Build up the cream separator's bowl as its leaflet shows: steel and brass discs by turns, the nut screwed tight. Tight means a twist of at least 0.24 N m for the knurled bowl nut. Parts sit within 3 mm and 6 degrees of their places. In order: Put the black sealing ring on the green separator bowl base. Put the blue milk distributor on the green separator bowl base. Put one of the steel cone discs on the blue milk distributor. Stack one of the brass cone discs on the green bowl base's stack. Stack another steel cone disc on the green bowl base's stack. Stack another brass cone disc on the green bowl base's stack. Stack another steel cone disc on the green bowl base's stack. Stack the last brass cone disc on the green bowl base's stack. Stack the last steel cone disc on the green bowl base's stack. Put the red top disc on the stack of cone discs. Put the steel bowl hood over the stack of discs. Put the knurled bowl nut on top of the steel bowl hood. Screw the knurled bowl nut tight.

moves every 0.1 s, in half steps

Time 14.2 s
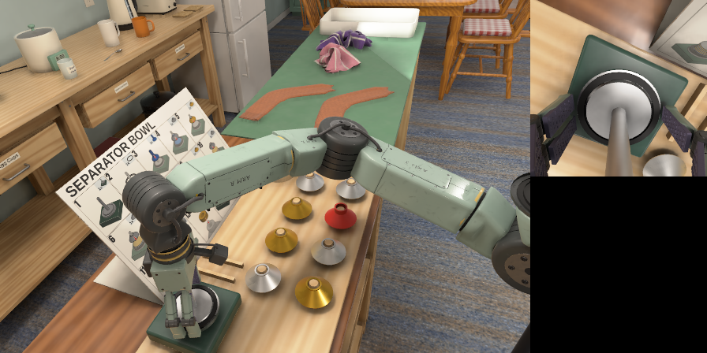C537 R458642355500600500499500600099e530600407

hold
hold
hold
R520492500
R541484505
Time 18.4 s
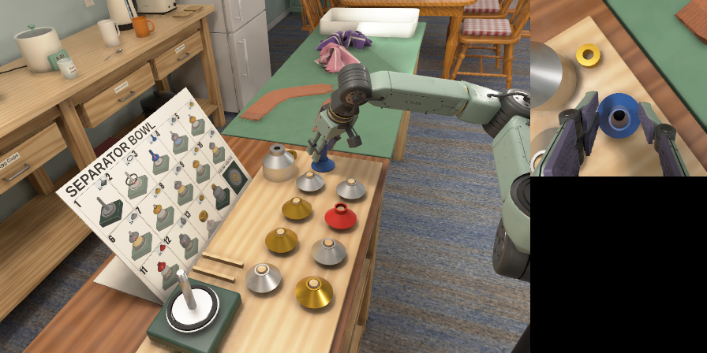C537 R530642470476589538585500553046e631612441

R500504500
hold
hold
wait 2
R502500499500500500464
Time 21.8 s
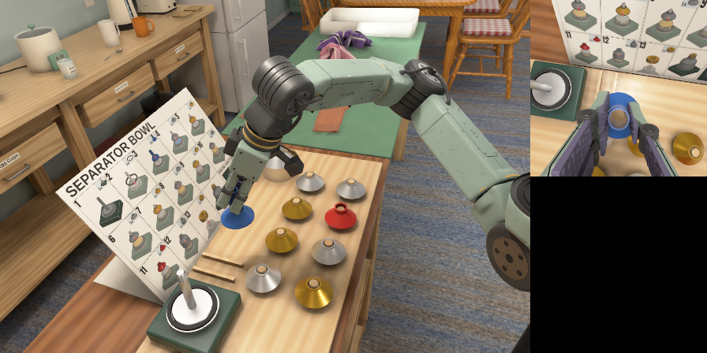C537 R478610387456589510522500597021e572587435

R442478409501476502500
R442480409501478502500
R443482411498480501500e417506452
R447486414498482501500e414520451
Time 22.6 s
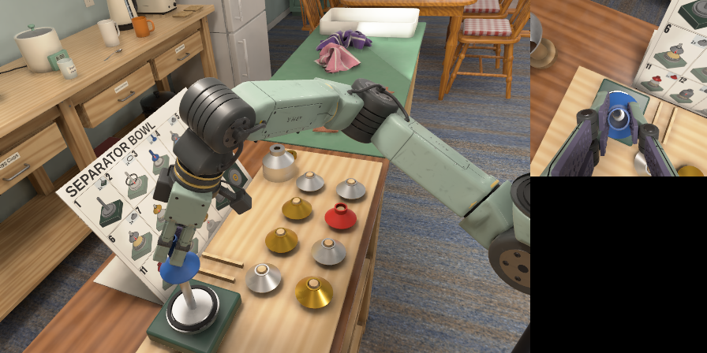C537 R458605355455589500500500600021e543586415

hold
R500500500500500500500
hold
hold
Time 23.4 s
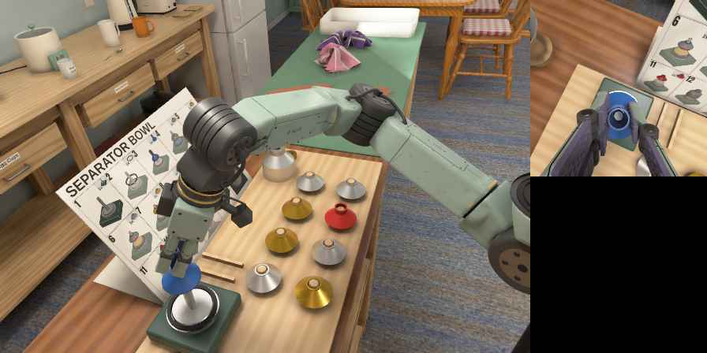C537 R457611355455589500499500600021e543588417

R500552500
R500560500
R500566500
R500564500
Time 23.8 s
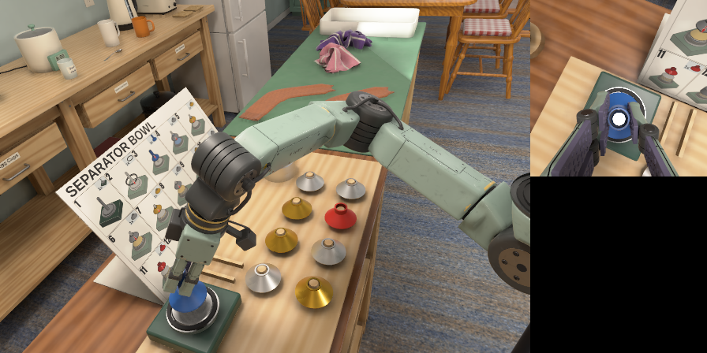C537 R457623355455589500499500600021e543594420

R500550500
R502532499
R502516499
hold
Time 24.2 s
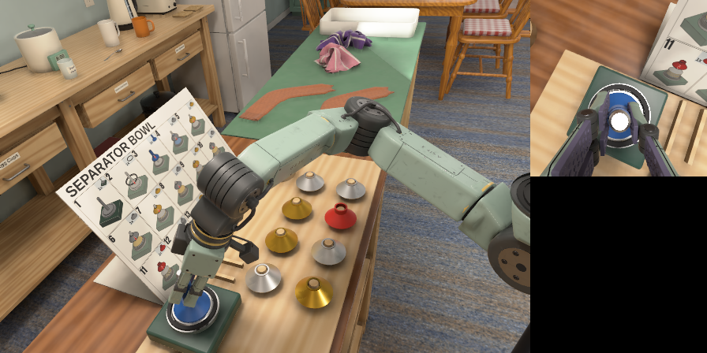C537 R458631355455589500499500600021e543598421

hold
R500502500500500500521
hold
hold
hold
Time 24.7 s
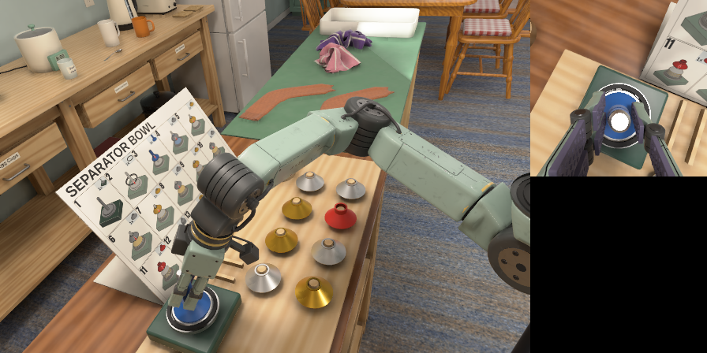C537 R458631355455589500499500600034e543598421

hold
hold
hold
hold
R516488502500500500540
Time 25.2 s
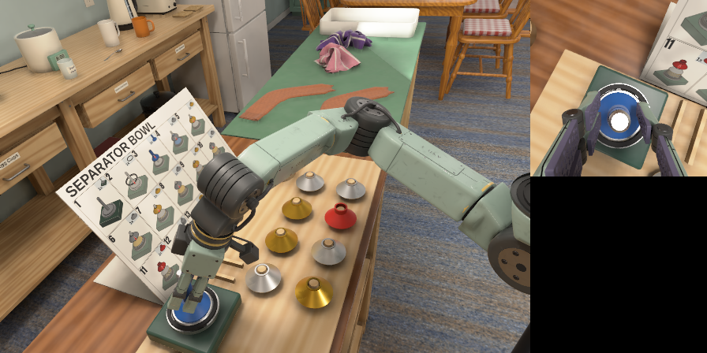C537 R458631355455589500499500600042e543598421

R538476502500500500540
R564468508500504496540e527488519
R583470517500508494540
R593482530500512489537
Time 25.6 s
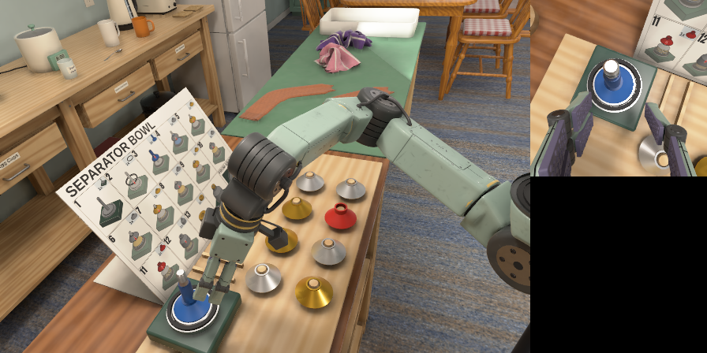C537 R472625357457590501503500600065e550595425

R597498540498516486500
R596512547499518483500
R594520554499520481500
R590526555497520482500
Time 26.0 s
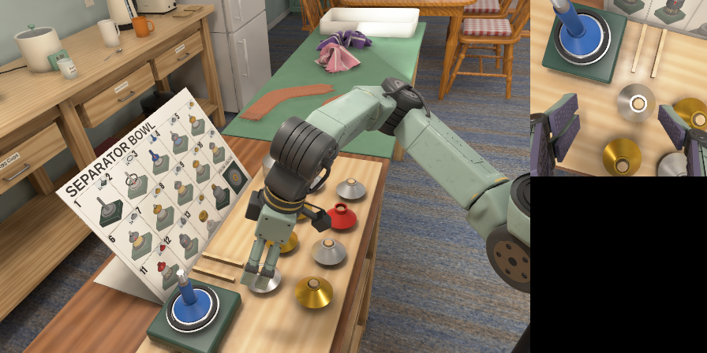C537 R492627368468594505516500599090e562595433

R591532557497520482500
R587534557497520482500
R588536559497520482500e592496529
R584540556495518483500e599494524
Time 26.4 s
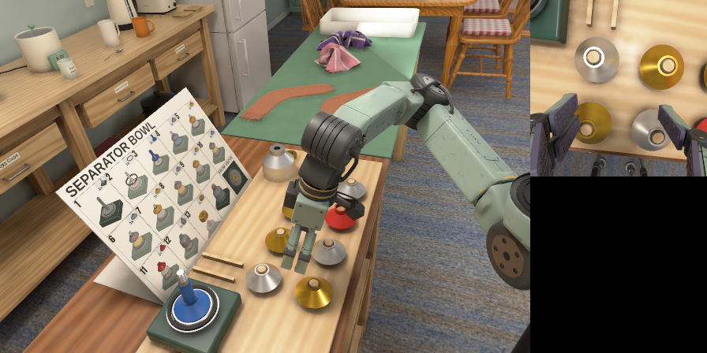C537 R510635380479598506530500595090e579597441

R583546554496516484500
R567552546497512488500
R549554534499510492500
R525548518
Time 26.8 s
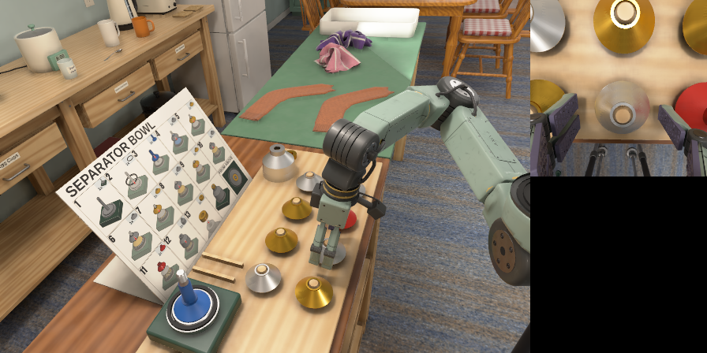C537 R523645388486599506538500593090e596602445

R507536506499502498500
R498520501
hold
hold
hold
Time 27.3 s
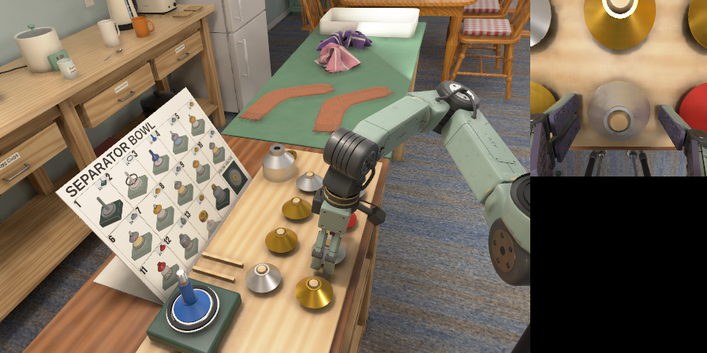C537 R523649389487599505538500592090e597605445

R500500500500500500473
hold
hold
hold
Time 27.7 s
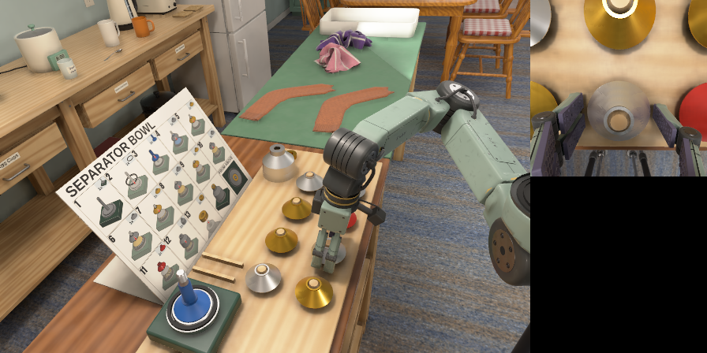C537 R523649389487599505538500592075e597605445

hold
hold
hold
hold
R500500500500500500490
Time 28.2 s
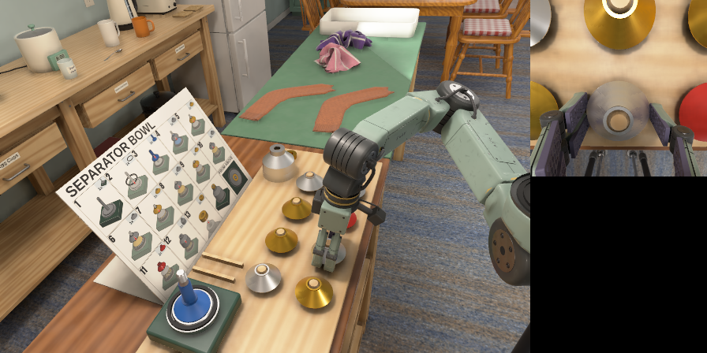C537 R523649389487599505538500592070e597605445

hold
hold
hold
hold
R500480500
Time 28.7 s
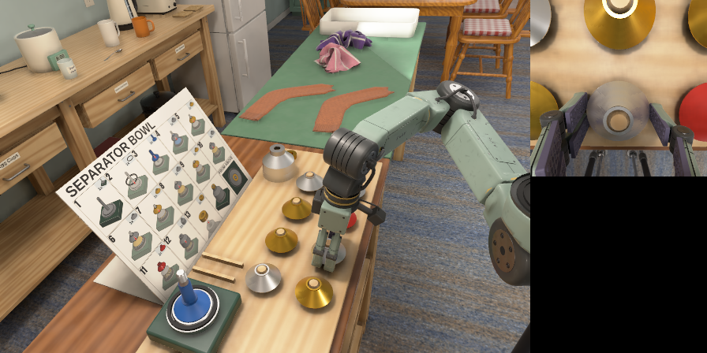C537 R523649389487599505538500592070e597605445

R497458497500498500500
R478440488500494500500
R456430477499490498500
R434436467499488498500
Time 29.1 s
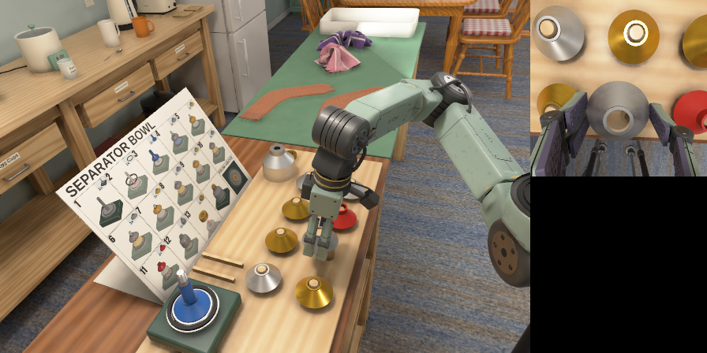C537 R517636385487599504533500594070e591599443

R423446461500486500500
R415452458501484502500
R412456455501484502500
R414460456501484502500
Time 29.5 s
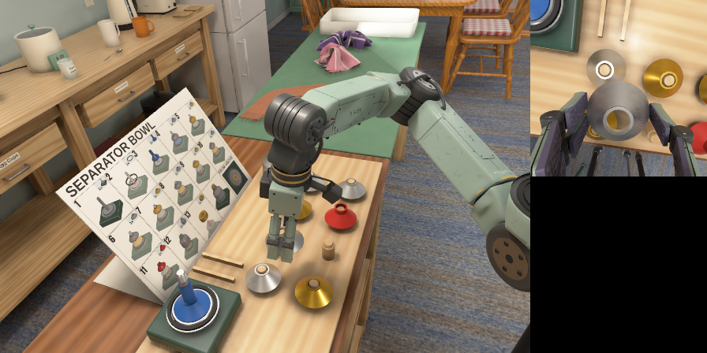C537 R501627377488599503524500597070e571591436

R414460456501484502500
R412464457501482502500
R410468455499482503500
R407472454499484503500
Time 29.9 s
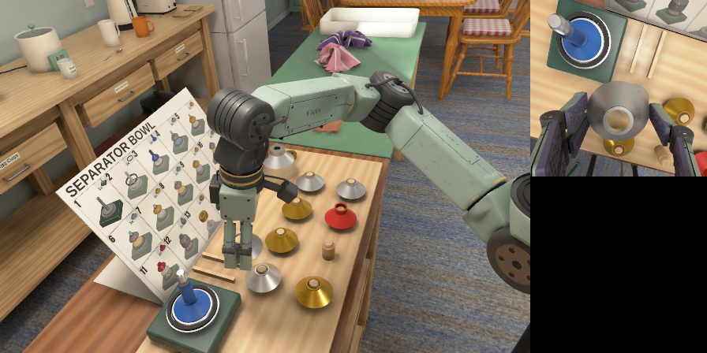C537 R483619368488599501511500599070e554587425

R406476453502486504500
R409484454502486504500
R415490458501488502500
R432496468501492502500
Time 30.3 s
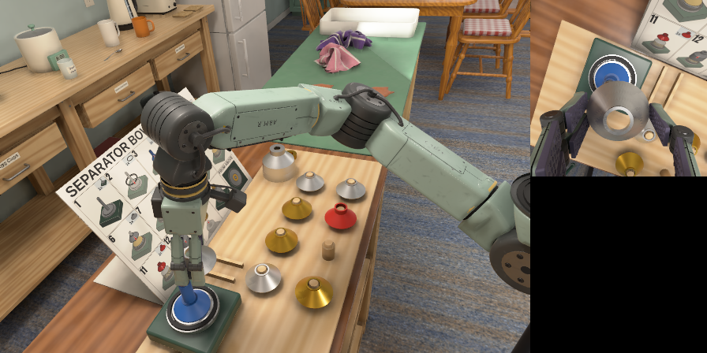C537 R462614357488599500501500600070e539585410

R453502476501494502500
R474502489
R491502499499500503500
hold
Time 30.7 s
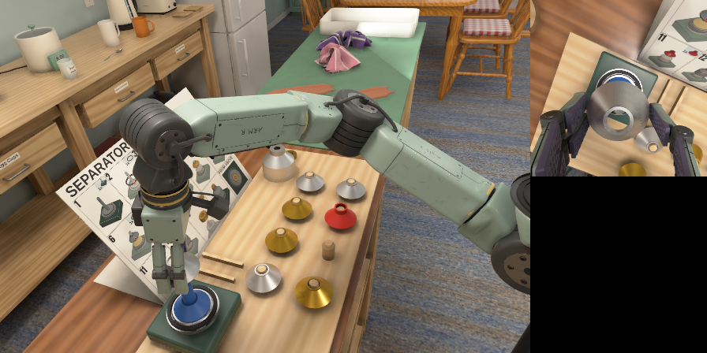C537 R458615355487599500499500600070e535585405

R501500502
R500502500
R500518500
R500534500
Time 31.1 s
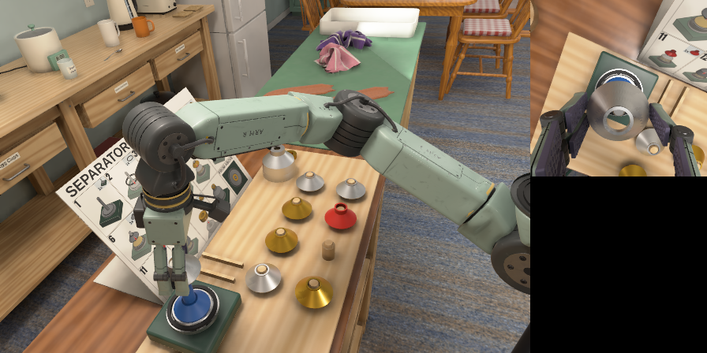C537 R458617355486599500499500600070e535586406

R500552500
R500562500
R501558502
R501546502
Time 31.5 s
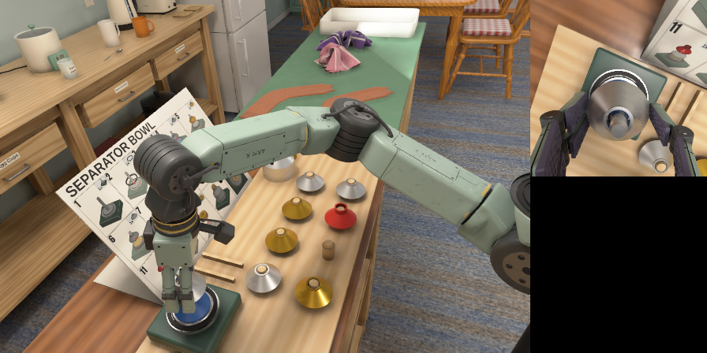C537 R458629355486599500499500600070e535592409

R500546500
R500550500
R500544500
R500528500
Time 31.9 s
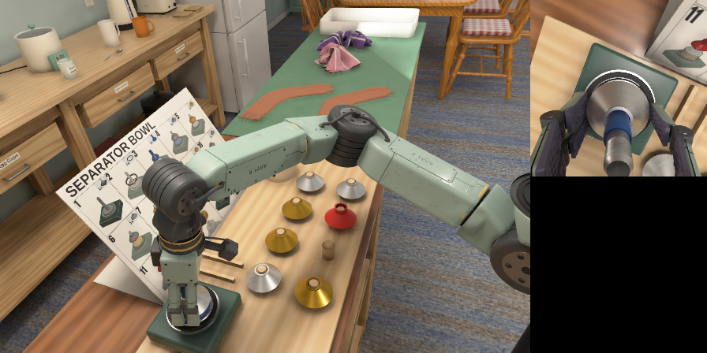C537 R458637355486599500499500600070e535596411

R502516499
hold
R500500500
hold
R500500500500500500514
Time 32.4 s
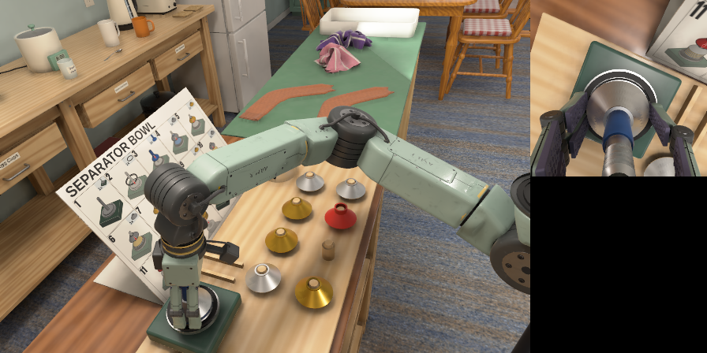C537 R458639355486599500499500600070e535597412

R500500500500500500512
hold
hold
hold
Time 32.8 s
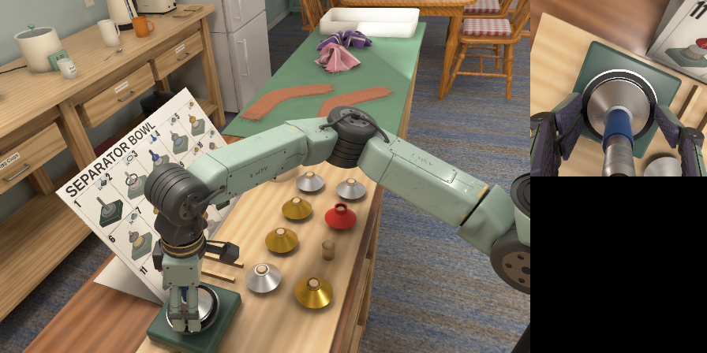C537 R458639355486599499499500600082e535597412

hold
R520492500500500500508
R545484503
R572480507502502504500
